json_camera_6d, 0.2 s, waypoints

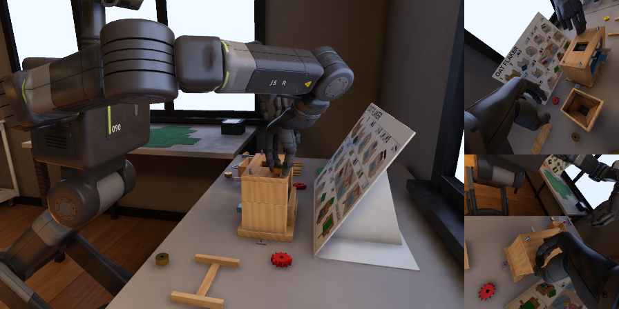R 104 28 658, 2 96 27, -43 -24 87, 18, tips 15 29 124, 23 63 125, 6 61 124, -10 43 56, -22 42 51. L 124 -118 962, 2 96 28, -68 -19 71, 26, tips 15 -26 124, 24 -67 125, 6 -67 125, -10 -40 66, -22 -39 59. Base. Camera 377, -2 -96 -28
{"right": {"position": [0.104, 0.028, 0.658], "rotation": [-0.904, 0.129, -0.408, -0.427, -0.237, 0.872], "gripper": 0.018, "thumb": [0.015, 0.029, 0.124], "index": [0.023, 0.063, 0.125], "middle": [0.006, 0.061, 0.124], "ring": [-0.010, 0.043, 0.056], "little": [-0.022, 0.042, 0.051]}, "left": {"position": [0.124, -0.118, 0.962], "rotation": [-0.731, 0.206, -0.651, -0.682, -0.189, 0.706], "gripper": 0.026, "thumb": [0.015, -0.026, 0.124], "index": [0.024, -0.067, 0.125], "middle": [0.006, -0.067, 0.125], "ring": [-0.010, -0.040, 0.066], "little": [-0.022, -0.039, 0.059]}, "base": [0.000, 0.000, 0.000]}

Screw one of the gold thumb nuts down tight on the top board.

{"right": {"position": [0.104, 0.029, 0.658], "rotation": [-0.997, -0.001, 0.076, 0.073, -0.277, 0.958], "gripper": 0.003, "thumb": [0.018, 0.045, 0.119], "index": [0.021, 0.052, 0.121], "middle": [0.006, 0.056, 0.122], "ring": [-0.010, 0.043, 0.056], "little": [-0.021, 0.042, 0.051]}, "left": {"position": [0.124, -0.118, 0.962], "rotation": [-0.731, 0.207, -0.651, -0.682, -0.189, 0.706], "gripper": 0.026, "thumb": [0.015, -0.026, 0.124], "index": [0.024, -0.066, 0.125], "middle": [0.007, -0.067, 0.125], "ring": [-0.010, -0.040, 0.066], "little": [-0.021, -0.039, 0.059]}, "base": [0.000, 0.000, 0.000]}
